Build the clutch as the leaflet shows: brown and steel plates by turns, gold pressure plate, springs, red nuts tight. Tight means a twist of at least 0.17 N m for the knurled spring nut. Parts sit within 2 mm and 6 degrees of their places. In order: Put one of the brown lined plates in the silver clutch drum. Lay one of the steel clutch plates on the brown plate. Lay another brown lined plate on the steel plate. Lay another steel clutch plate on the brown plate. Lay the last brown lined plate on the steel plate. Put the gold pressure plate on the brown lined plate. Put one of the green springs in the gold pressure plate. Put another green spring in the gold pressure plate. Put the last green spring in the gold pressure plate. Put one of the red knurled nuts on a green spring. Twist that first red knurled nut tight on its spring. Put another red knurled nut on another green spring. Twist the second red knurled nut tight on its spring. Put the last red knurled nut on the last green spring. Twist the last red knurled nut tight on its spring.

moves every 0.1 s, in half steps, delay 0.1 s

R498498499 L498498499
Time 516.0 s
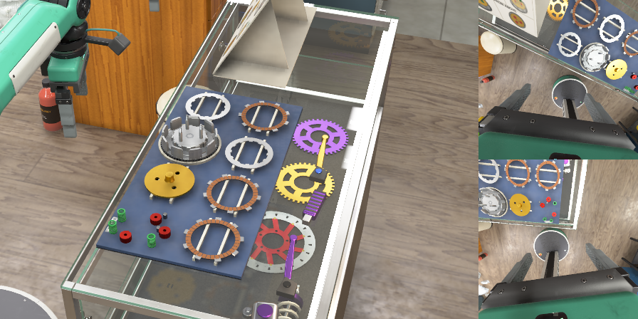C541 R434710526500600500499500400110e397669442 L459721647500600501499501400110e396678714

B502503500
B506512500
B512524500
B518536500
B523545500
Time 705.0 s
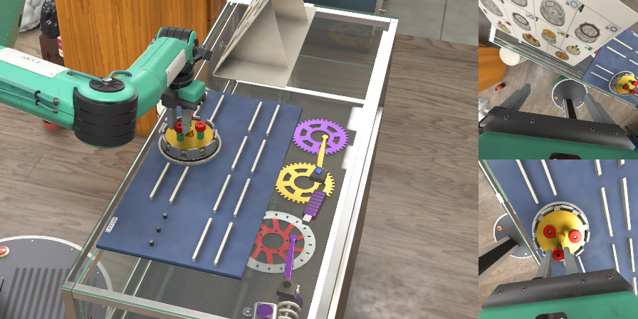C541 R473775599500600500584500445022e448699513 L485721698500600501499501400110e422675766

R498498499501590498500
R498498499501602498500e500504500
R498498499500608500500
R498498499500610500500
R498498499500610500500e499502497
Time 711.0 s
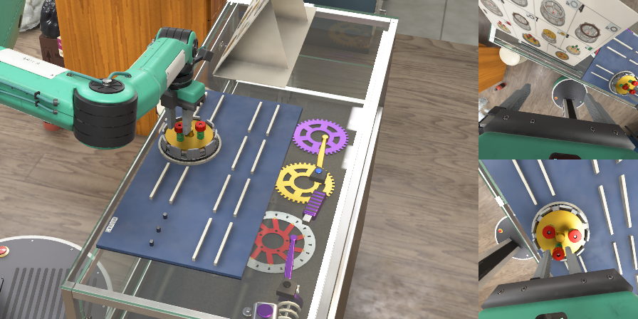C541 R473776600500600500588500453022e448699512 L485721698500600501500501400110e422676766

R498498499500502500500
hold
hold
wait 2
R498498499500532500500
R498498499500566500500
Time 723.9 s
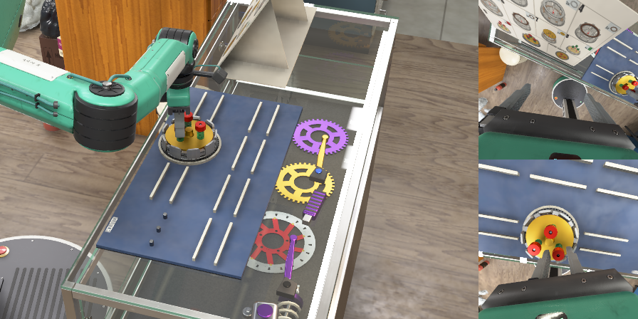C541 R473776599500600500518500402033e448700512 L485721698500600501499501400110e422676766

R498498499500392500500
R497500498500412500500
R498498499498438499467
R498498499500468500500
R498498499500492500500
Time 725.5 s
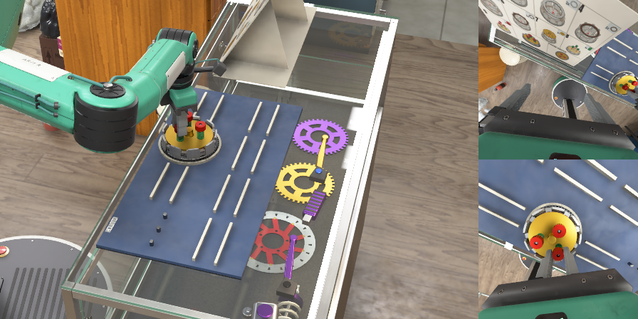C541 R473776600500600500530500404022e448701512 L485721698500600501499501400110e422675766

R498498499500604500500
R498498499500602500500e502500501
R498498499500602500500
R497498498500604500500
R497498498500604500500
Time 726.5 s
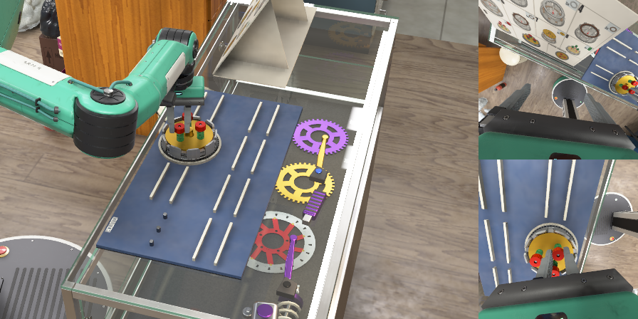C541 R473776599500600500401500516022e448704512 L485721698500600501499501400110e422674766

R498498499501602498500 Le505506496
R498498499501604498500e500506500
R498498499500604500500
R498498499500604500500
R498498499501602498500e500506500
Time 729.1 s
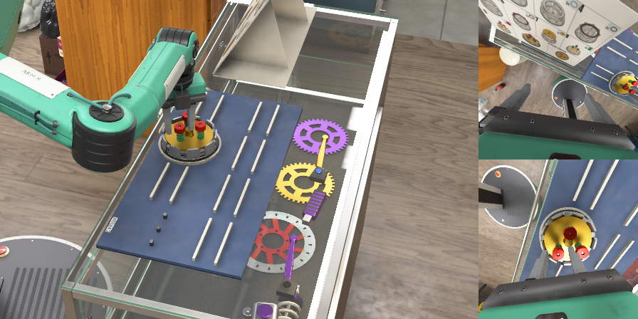C541 R473775599500600500596500529040e446709511 L485721698500600501499501400110e422675766

R493452501501498498540
R482434504500486500540e503462499
R468424507500472500540
R457416510500466500530
R455418511500466500500
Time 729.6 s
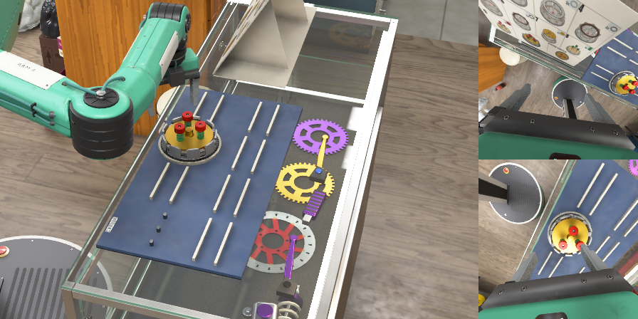C541 R467757601500600500589500545100e446700510 L485721698500600501499501400110e422675766

R460430510500466500500
R471444507500468500500
R485462503499474502500
R494478499499480502500
R497490498500490500500
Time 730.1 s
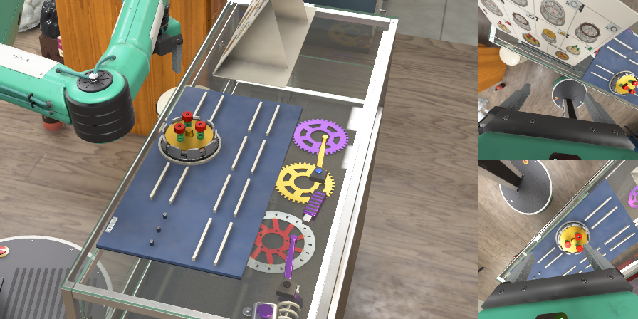C541 R461744603500600500574500567100e447694511 L485721698500600501499501400110e422675766

hold
R498498499
R498498499
hold
hold
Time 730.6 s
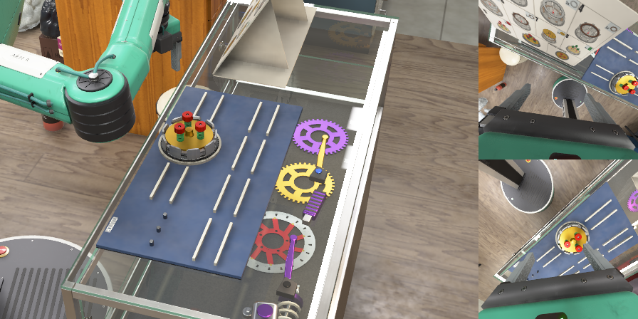C541 R461744603500600500573500568100e447694511 L485721698500600501499501400110e422675766

hold
hold
hold
hold
hold
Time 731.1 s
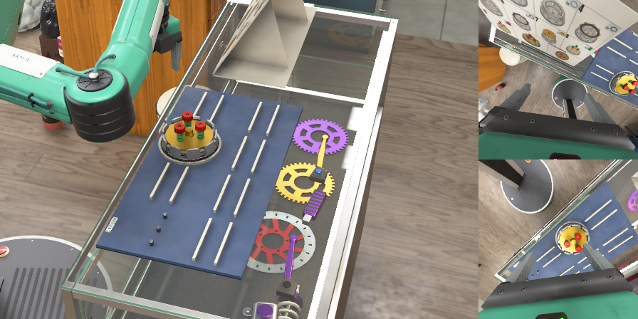C541 R461744603500600500574500568100e447694511 L485721698500600501499501400110e422675766

done
